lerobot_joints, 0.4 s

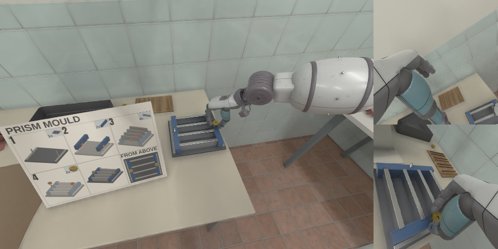R joints 122 69 -115 122 70 -37 20, 616 -231 75, -2 1 -100, 75 66 -1, 20, tips 20 35 153, 30 75 154, 6 75 154. L joints 130 16 -59 96 69 -115 69, 665 -73 589, 0 0 -100, -100 0 0, 119, tips 22 14 152, 30 -130 154, 6 -130 154. Torso joints 460. Base. Head -11 49. Camera 204 -16 575, 65 -13 -75, -20 -98 0
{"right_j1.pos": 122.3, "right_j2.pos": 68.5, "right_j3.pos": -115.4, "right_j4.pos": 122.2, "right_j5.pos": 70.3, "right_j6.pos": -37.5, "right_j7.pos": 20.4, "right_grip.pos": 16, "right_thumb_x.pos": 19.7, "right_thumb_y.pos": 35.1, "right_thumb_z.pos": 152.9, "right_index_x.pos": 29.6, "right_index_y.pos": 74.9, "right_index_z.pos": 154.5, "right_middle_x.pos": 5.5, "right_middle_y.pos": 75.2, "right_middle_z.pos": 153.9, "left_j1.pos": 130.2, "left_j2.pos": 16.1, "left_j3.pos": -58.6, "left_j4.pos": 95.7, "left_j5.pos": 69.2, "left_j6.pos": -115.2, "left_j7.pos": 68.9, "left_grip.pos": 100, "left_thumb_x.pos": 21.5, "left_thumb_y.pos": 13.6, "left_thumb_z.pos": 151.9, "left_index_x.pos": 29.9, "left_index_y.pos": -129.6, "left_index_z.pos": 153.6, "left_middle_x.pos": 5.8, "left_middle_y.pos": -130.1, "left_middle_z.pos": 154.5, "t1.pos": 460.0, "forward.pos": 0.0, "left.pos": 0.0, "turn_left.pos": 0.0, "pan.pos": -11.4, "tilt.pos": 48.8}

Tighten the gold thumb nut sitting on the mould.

{"right_j1.pos": 114.2, "right_j2.pos": 67.0, "right_j3.pos": -107.1, "right_j4.pos": 128.7, "right_j5.pos": 44.1, "right_j6.pos": -56.7, "right_j7.pos": 66.1, "right_grip.pos": 4, "right_thumb_x.pos": 24.9, "right_thumb_y.pos": 61.3, "right_thumb_z.pos": 144.8, "right_index_x.pos": 29.7, "right_index_y.pos": 58.4, "right_index_z.pos": 148.7, "right_middle_x.pos": 6.6, "right_middle_y.pos": 67.3, "right_middle_z.pos": 151.0, "left_j1.pos": 130.1, "left_j2.pos": 16.2, "left_j3.pos": -58.6, "left_j4.pos": 95.8, "left_j5.pos": 69.2, "left_j6.pos": -115.2, "left_j7.pos": 68.9, "left_grip.pos": 100, "left_thumb_x.pos": 21.5, "left_thumb_y.pos": 13.6, "left_thumb_z.pos": 151.9, "left_index_x.pos": 29.9, "left_index_y.pos": -129.6, "left_index_z.pos": 153.6, "left_middle_x.pos": 5.8, "left_middle_y.pos": -130.1, "left_middle_z.pos": 154.5, "t1.pos": 460.4, "forward.pos": 0.0, "left.pos": 0.0, "turn_left.pos": 0.0, "pan.pos": -11.4, "tilt.pos": 48.9}
